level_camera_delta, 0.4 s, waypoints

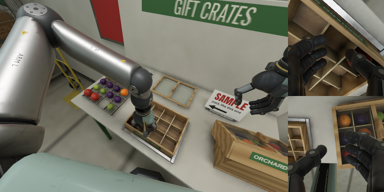R 380 332 237, 0 100 -1, 89 0 -45, 30, tips 0 -24 144, 23 23 146, 0 23 146, -23 23 146. L 2 524 238, 4 100 0, -100 4 -2, 29, tips 0 24 145, 23 -23 146, 0 -23 146, -23 -22 147. Base. Camera 608, 0 77 64, 100 0 0

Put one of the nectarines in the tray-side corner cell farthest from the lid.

R500500499500500500501t500500500i500500500m500500500r500500500 L460460525515504507521t500511500i500491500m500490500r500490500
